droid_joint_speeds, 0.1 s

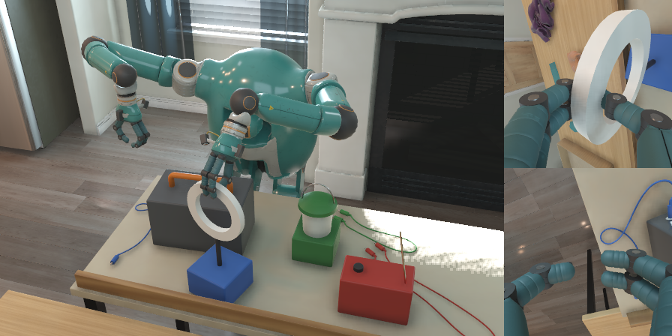R joints 81 107 -42 133 110 -90 -21, 345 -324 1023, 8 -2 -100, 28 96 0, 25, tips 0 -21 130, 12 20 131, -12 20 130. L joints 111 49 -55 79 71 -82 36, 681 88 1152, 61 -19 -77, -73 23 -64, 1, tips 0 14 143, 12 -4 146, -12 -5 145. Torso joints 435. Base. Camera 1775 566 2019, -79 -27 -56, -30 95 -3

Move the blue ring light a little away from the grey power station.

[0.00, -0.01, -0.01, -0.01, -0.01, 0.00, 0.00, 0.81, 0.000, 0.000, 0.000, 0.000, 0.000, 0.000, 0.000, 0.000, 0.000, -0.01, -0.01, 0.00, -0.01, 0.00, 0.00, -0.01, 1.00, 0.000, 0.000, 0.000, 0.000, 0.000, 0.000, 0.000, 0.000, 0.000, 0.001, 0.000, 0.000, 0.00]
